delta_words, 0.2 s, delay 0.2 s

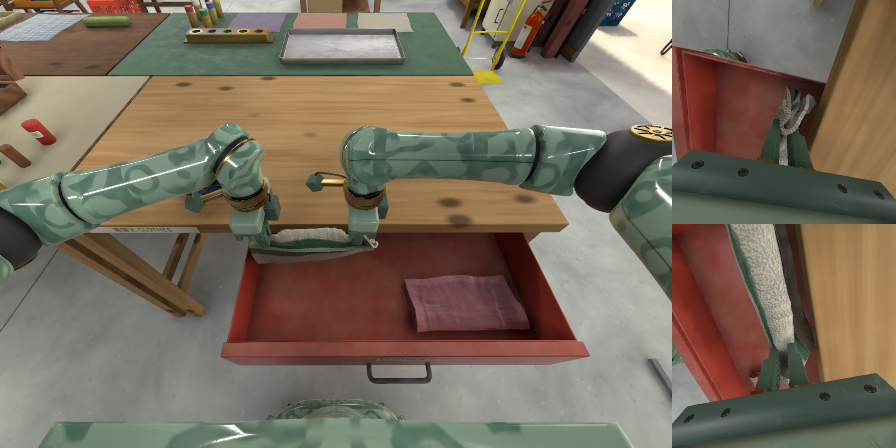R 43 455 295, -3 100 -1, 1 1 100, 11. L -147 455 290, 0 100 -1, 0 1 100, 11. Base. Head 0 54. Camera 1286, 0 81 58, 100 0 0

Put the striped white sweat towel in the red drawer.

R right 1 down 72 near 43 tipaway 0 close 6 L left 1 down 71 near 43 tipaway 0 close 5 B500500500 E500500
